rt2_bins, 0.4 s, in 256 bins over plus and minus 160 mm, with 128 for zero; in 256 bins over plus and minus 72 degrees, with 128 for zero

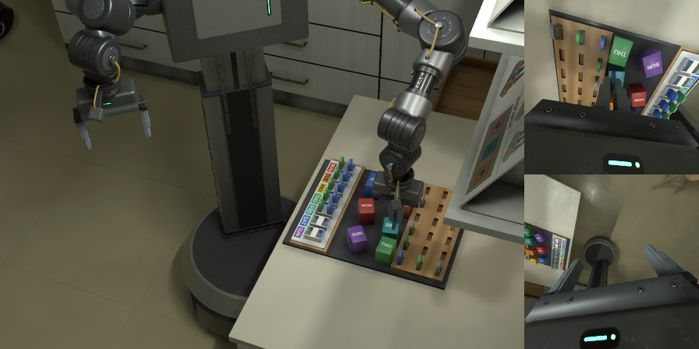R 543 -327 521, 0 0 -100, 0 -100 0, 110. L 575 268 122, 0 0 -100, -59 -81 0, 7. Base. Camera 1781 -226 1606, -69 10 -71, 22 97 -7

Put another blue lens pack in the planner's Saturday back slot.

0 128 128 128 128 128 128 0 90 73 128 128 128 128 254 128 128 128
